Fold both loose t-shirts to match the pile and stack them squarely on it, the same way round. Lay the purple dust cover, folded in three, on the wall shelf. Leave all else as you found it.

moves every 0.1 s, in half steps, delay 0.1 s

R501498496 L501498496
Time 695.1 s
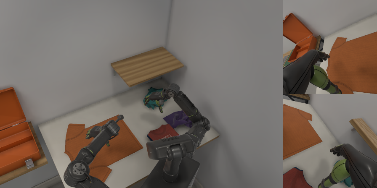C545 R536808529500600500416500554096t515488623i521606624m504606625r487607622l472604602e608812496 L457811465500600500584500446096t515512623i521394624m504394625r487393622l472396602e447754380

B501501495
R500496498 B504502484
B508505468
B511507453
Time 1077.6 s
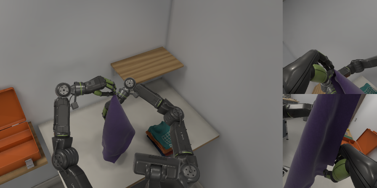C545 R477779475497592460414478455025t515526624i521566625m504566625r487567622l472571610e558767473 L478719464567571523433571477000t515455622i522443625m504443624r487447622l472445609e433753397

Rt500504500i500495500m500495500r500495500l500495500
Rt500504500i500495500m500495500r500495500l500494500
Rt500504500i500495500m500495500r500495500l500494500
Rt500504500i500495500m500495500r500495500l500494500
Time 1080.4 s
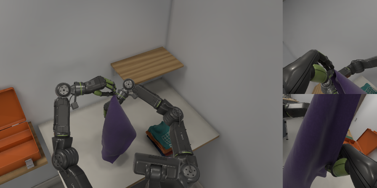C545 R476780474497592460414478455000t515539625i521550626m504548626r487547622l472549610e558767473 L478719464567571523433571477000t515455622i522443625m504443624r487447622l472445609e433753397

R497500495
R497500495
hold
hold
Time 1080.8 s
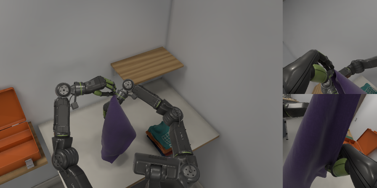C545 R475780474497592460414478455000t515539625i521550626m504548626r487547622l472549610e557768473 L478719464567571523433571476000t515455622i522443625m504443624r487447622l472445609e433753397

hold
hold
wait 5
R504496501501504502500 L497498493500496500500
R508494508501510502500 L494500488500494502500
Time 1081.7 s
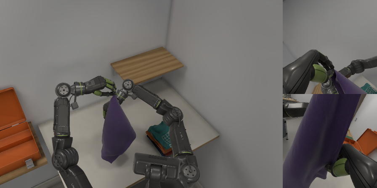C545 R475780474497592460414478455000t515539625i521550626m504548626r487547622l472549610e557768473 L478719464567571523433571476000t515455622i522443625m504443624r487447622l472445609e433753397

R513490515504516501500e526490502 L491502484500490502500
R516486520506518501500e533486499 L490502481500488502500
R518484519507520504500 L487502478500488502500e466512471
R519484515507520504500 L485504478500486502500
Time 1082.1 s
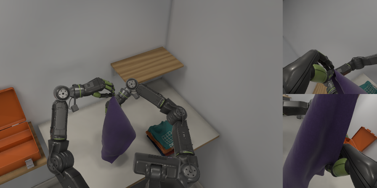C545 R478778478491593464409477465000t515539625i521550626m504548626r487547622l472549610e565766474 L476719462564572528434570471000t515455622i522443625m504443624r487447622l472445609e425756392

R520482513508520502500 L485504478500486502500
R521482509506520501500 L485504478499486504500
R521480507505520505500 L485504476497484503500
R521480505507520506500 L485502474498484501500
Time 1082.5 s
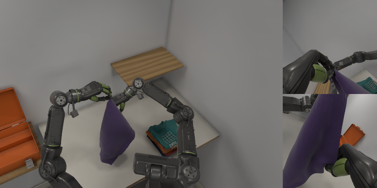C545 R482775481484594471405477478000t515539625i521550626m504547626r487547622l472549610e575764473 L472721458558574534436568463000t515455622i522443625m504443624r487447622l472445609e418758385

R522478501507520506500 L484504474500484502500
R523476499507520506500 L482504473499484504500
R523476497507520506500 L482504473497482503500
R524474495507520506500 L484502472498482501500
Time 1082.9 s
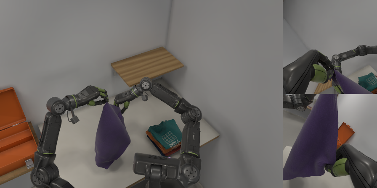C545 R486771482476595478404474491000t515539625i521550626m504547626r487547622l472549610e585763472 L468722453552575540440566454000t515455622i522443625m504443624r487447622l472445609e412759378

R522474493507520506500 L484504472500484502500
R521472490507520506500 L484506474499484504500
R521472490507520506500e537484484 L484508474497482503500e479496456
R521472488507520506500 L485510474497482503500
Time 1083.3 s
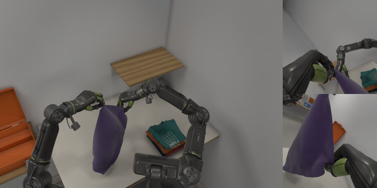C545 R491765482469594487405470505000t515539625i521550626m504547626r487547622l472549610e593760469 L464724448545577546446564446000t515455622i522443625m504443624r487447622l472445609e407759369

R522470485507520506500 L485510474498482501500
R522468485507520506500 L484512474498482501500
R523468483507518506500 L484514474495482503500
R521470480507518506500 L485516474495482503500
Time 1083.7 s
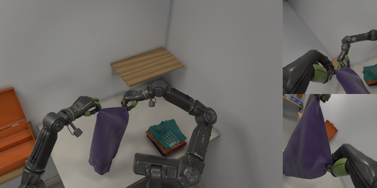C545 R495760480465593496407466516000t516539625i521550626m504547625r487547622l472549610e599758466 L461726444538578549452562438000t515455621i522443625m504443624r487447622l472445609e405759362

R521468478506520508500 L489516477497482503500
R520468476506520508500 L491516477497482503500
R518468475507520506500 L491514477497482503500
R514470475507518506500 L490514479498482501500
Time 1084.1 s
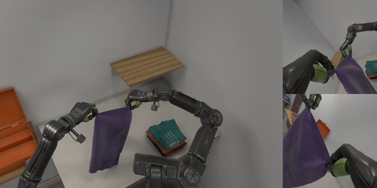C545 R500753475460591507413459529000t516539625i521550626m504547625r487547622l472549610e606756461 L458731439529581552461559430000t515455621i522443625m504443624r487447622l472445609e402759352

R514470475507518506500 L492516480496482501500
R515470473506520508500 L494516480496482501500
R515470471506520508500e512480482 L496516481498484501500
R515472471507518506500e510476484 L496516483498484501500e500494471
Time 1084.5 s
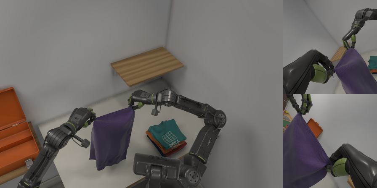C545 R502747470457589518421454539000t516539625i521550626m504547625r487547622l472549610e609752458 L456735435521582553470557424000t515455621i522443625m504443624r487447622l472445609e401758346

R513472470507518506500 L496516483496482501500
R511472470507518506500 L498516483496482501500
R510478476505516505500 L499514487498488501500
R506482481503512503500 L500508490500490502500
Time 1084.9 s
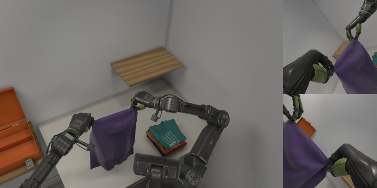C545 R505741465456585528429448547000t516539625i521550626m504546625r487547622l472549610e609748456 L455739432514584553480555419000t515455621i522443625m504443624r487447622l472445609e401757341

R502490490501506502500 L501504494
R501496494
hold
hold
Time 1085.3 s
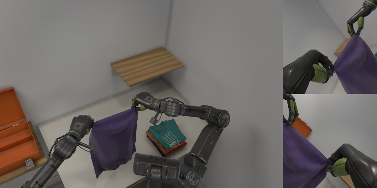C545 R506740463456585531432447550000t516539625i521550626m504546625r487547622l472549610e609747455 L455740431511584554482555418000t515454621i522443625m504444624r487447622l472445609e401757341

L500498498
hold
L500498498
L502498500
